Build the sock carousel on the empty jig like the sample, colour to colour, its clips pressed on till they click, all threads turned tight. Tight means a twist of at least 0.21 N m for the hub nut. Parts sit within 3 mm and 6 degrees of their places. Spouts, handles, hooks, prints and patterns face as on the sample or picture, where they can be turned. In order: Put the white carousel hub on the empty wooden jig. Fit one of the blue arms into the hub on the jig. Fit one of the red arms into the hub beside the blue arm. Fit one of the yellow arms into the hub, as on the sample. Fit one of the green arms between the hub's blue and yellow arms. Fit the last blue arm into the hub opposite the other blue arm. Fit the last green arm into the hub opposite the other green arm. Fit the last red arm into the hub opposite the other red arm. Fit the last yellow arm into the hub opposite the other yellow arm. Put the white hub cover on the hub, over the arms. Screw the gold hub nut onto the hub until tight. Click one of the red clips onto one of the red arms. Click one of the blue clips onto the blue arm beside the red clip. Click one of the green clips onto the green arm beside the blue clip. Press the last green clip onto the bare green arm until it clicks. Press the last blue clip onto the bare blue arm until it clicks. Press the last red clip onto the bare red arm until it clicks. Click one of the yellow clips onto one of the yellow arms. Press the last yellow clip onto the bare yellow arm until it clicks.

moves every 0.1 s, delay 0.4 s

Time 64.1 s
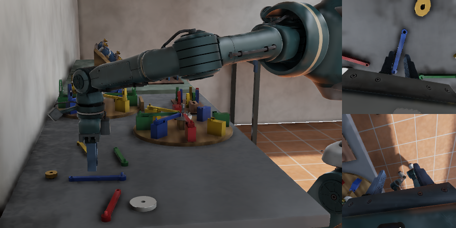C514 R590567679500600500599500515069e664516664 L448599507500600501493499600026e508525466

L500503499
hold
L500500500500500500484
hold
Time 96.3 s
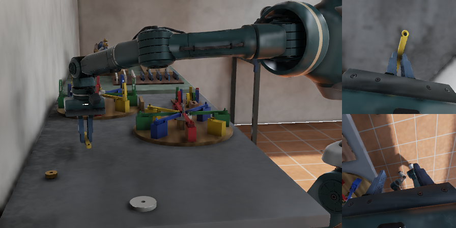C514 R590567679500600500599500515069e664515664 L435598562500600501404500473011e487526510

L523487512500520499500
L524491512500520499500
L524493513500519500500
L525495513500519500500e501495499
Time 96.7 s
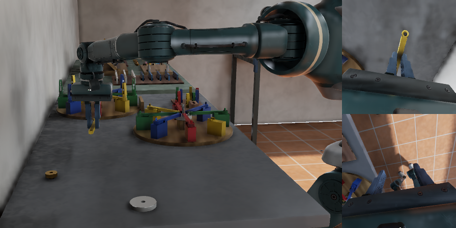C514 R590567679500600500599500515069e664515664 L442588565500600501400500505011e488522505

L525496513500519500500
L526498513500520500500
L525499513500520499500
L526500513500520499500
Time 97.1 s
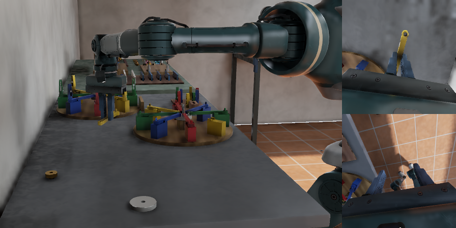C514 R590567679500600500599500515069e664515664 L452584570500600500406500533011e488520504

L526500513500519500500
L526500513500519500500
L525500513500519500500
L525500513500519499500
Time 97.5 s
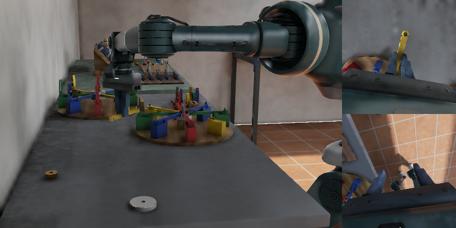C514 R590567679500600500599500515069e664515664 L462583575500600500417500556011e488520504

L525500513500520499500
L526500513500520500500
L526500513500519500500e499496511
L525500513500519500500
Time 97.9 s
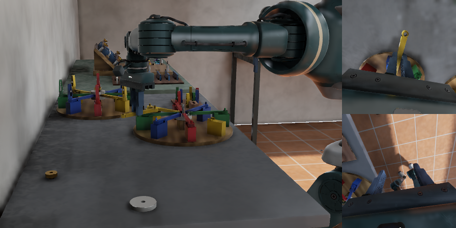C514 R590567679500600500599500515069e664515664 L473583580500600500436500576011e487520506

L526500514500520499500
L526500513500520499500
L526500513500519500500
L525500513500519500500
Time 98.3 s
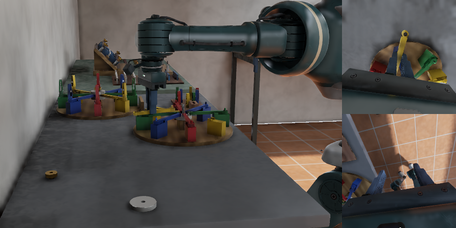C514 R590567679500600500599500515069e664515664 L483583585500600500459500591011e487520510

L526500513500520500500
L526500513500520500500
L526500513500519500500
L525500513500519499500
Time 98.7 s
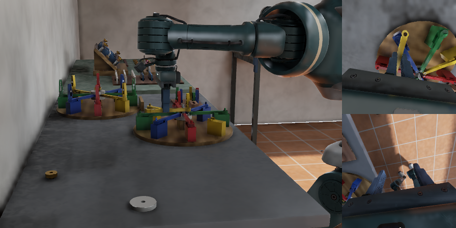C514 R590567679500600500599500515069e664515664 L496583591500600500490500600011e486519517

L525500513500519499500e501498518
L526500513501520500500e502496519
L525500513501519500500
L525502512500519500500
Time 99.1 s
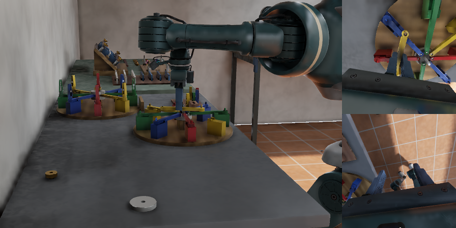C514 R590567679500600500599500515069e664515664 L507583596500600499519501598011e487519525

L522504512500518500500
L516509508500513500500
L508512504500507499500
L502509501
